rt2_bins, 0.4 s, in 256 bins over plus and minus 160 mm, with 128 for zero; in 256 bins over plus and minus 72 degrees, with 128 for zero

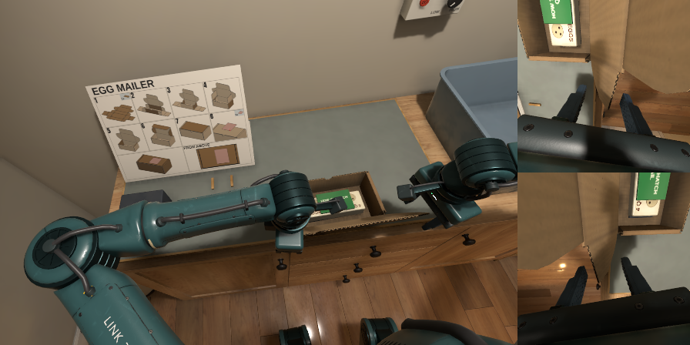R 364 -150 158, 6 0 -100, 97 25 6, 54. L 351 139 159, 8 0 -100, -98 16 -8, 54. Base. Camera 163 174 718, 53 2 -85, -10 -99 -8

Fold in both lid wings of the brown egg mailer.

0 130 128 129 128 127 128 151 130 128 129 128 126 128 146 128 128 128
